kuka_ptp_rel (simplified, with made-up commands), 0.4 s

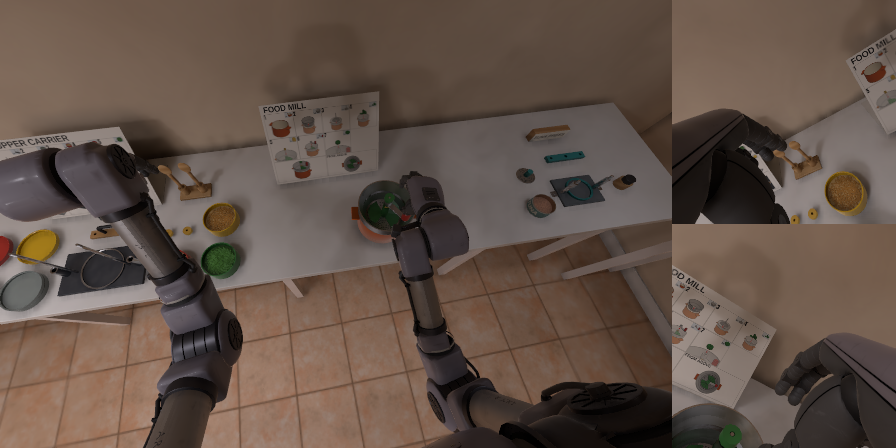R joints -5 -3 125 -19 -64 20, 477 -311 320, 36 -7 -93, 87 -35 36, 46, tips 15 16 125, 23 78 125, 5 77 125, -11 40 66, -27 38 59. L joints 42 -6 102 -7 -107 -1, 602 236 462, 0 0 -100, -100 0 0, 96, tips 15 12 123, 26 -105 124, 5 -106 125, -16 -106 122, -40 -102 103. Torso joints 780. Base. Camera 215 -21 930, 38 -14 -92, -35 -94 0

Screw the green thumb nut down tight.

R: PTP_REL {A1 -0.96, A2 -0.11, A3 1.63, A4 0.50, A5 -0.15, A6 -1.36}
R: GRIP(46.6)
